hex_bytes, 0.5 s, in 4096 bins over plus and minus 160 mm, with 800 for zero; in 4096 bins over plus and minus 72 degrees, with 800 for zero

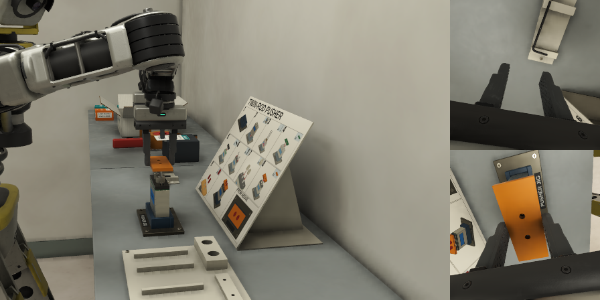R -138 285 1137, -1 100 0, -97 -1 -25, 43. L -196 294 1461, 0 100 0, 97 0 26, 40. Base. Camera 436, 1 22 98, 100 -3 0

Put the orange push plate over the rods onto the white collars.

7FE7FC877800800800A8D800800800800800800A29800800800
